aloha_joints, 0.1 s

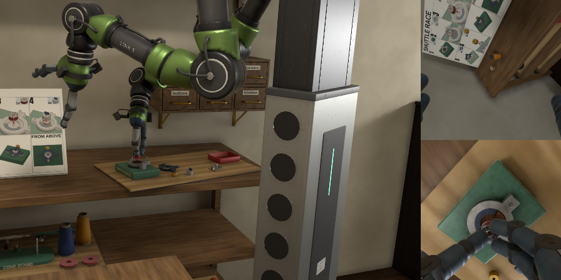R joints -9 22 51 36 -92 61, 530 -81 86, 0 0 -100, 55 -83 0, 2, tips 0 -11 145, 12 8 147, -12 7 146. L joints 18 -17 130 3 -104 -17, 451 300 310, 77 0 -64, -64 0 -77, 126, tips 0 75 145, 12 -74 147, -12 -74 147. Torso joints 815. Base. Camera -605 1052 512, 58 -78 -23, -80 -60 5
[0.316, -0.296, 2.275, 0.057, -1.811, -0.298, 1.00, 0.000, 0.075, 0.145, 0.012, -0.074, 0.147, -0.012, -0.074, 0.147, -0.162, 0.387, 0.896, 0.628, -1.607, 1.064, 0.01, 0.000, -0.011, 0.145, 0.012, 0.008, 0.147, -0.012, 0.007, 0.146, 0.815, 0.000, 0.000, 0.000]

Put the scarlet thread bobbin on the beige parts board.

[0.316, -0.298, 2.276, 0.057, -1.811, -0.298, 1.00, 0.000, 0.075, 0.145, 0.012, -0.074, 0.147, -0.012, -0.074, 0.147, -0.137, 0.331, 1.020, 0.624, -1.675, 1.088, 0.00, 0.000, -0.006, 0.143, 0.012, 0.002, 0.144, -0.012, 0.002, 0.144, 0.815, 0.000, 0.000, 0.000]
